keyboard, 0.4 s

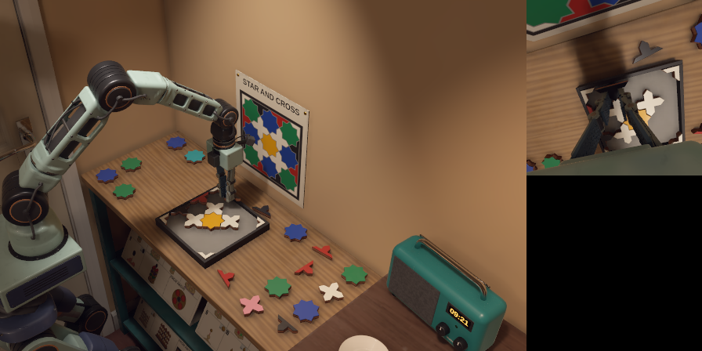R -105 1179 1407, 1 100 0, 67 0 -74, 19. Base. Camera 1241, 0 62 78, 100 0 0

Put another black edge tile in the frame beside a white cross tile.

> a1 f15 x9
